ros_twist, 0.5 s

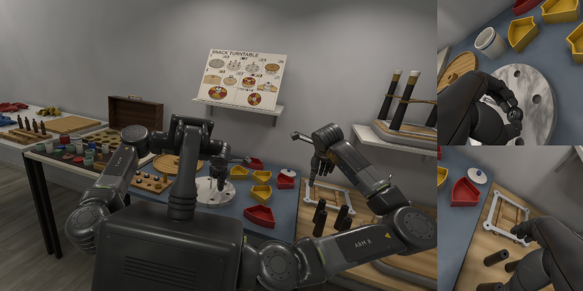R 540 -390 193, 0 0 -100, 92 -39 0, 96, tips 15 -12 123, 21 106 124, 4 106 125, -13 107 122, -28 104 102. L 555 -32 76, 0 0 -100, -99 -14 0, 19, tips 15 -30 123, 23 -65 125, 6 -63 125, -10 -43 56, -22 -42 51. Base. Camera -282 -138 594, 92 14 -37, 18 -98 8

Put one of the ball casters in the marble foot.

right_twist: {linear: {x: 0.000, y: 0.000, z: 0.000}, angular: {x: 0.00, y: 0.00, z: 0.00}}
right_gripper: {position: 0.096}
right_thumb: {thumb_x: 0.000, thumb_y: 0.000, thumb_z: 0.000}
right_index: {index_x: 0.000, index_y: 0.000, index_z: 0.000}
right_middle: {middle_x: 0.000, middle_y: 0.000, middle_z: 0.000}
right_ring: {ring_x: 0.000, ring_y: 0.000, ring_z: 0.000}
right_little: {little_x: 0.000, little_y: 0.000, little_z: 0.000}
left_twist: {linear: {x: 0.049, y: -0.046, z: -0.027}, angular: {x: 0.00, y: 0.00, z: -0.10}}
left_gripper: {position: 0.004}
left_thumb: {thumb_x: 0.000, thumb_y: 0.000, thumb_z: 0.000}
left_index: {index_x: 0.000, index_y: 0.000, index_z: 0.000}
left_middle: {middle_x: 0.000, middle_y: 0.000, middle_z: 0.000}
left_ring: {ring_x: 0.000, ring_y: 0.000, ring_z: 0.000}
left_little: {little_x: 0.000, little_y: 0.000, little_z: 0.000}
cmd_vel: {linear: {x: 0.000, y: 0.000}, angular: {z: 0.000}}
